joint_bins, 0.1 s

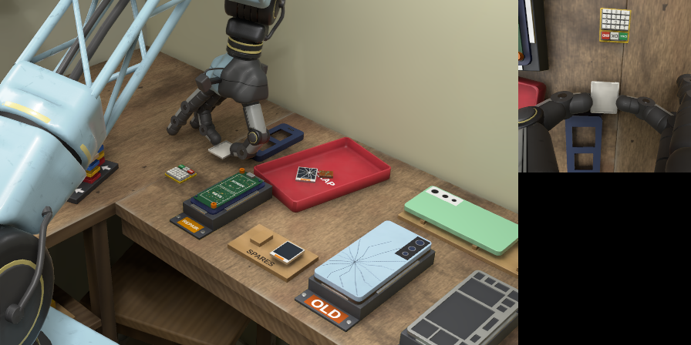R joints -7 58 16 73 -7 61 -60, 793 249 19, -21 7 -98, 16 99 3, 30, tips 0 -28 158, 30 105 171, 0 25 160, -30 108 169. Torso joints 476. Camera -268 -545 806, 70 47 -53, 57 -82 2

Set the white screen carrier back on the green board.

128 128 128 128 128 128 128 25 128 128 128 128 127 128 128 128 128 128 127 129 128
